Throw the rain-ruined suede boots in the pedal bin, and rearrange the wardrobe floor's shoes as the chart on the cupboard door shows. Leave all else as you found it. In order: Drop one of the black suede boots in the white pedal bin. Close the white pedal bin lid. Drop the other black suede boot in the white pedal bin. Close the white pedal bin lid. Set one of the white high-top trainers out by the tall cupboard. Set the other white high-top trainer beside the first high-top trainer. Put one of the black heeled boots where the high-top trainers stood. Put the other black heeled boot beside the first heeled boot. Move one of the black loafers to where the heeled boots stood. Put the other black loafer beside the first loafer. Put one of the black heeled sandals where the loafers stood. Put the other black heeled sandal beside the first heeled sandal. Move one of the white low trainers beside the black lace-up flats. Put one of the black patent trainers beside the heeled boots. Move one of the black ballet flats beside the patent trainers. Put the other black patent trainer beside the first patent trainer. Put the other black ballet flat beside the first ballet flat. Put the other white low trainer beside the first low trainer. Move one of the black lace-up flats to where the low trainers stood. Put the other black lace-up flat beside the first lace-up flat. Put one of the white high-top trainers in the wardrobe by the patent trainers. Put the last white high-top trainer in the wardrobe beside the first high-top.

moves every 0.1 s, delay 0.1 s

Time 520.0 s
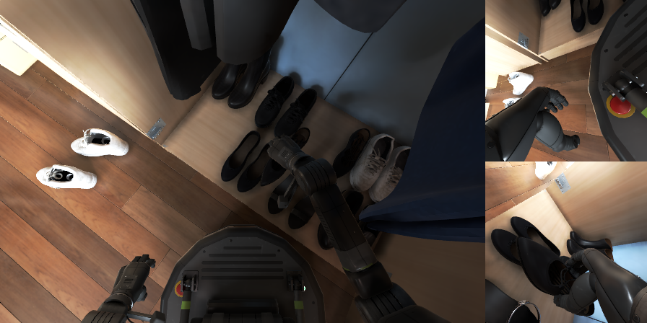C577 R534667295529592525423507564047t515512624i521576625m504574625r488571621l472571609e573617200 L429675199488594467500467406063t515492624i521414625m504414625r487414622l473412610e428569135 E500546

B528533567
B529534569
B528533567
B525529560
B520523548
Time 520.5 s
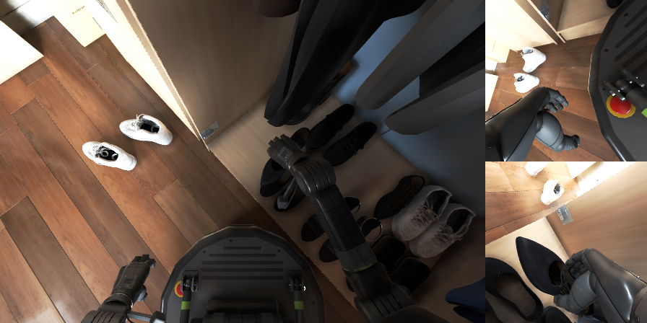C577 R534667294530592524423508564047t515512624i521576625m504574625r488571621l472571609e573617199 L429675198488594467499467406063t515492624i521414625m504414625r487414622l473412610e429568134 E500546

B513516533
B507508517
hold
hold
hold
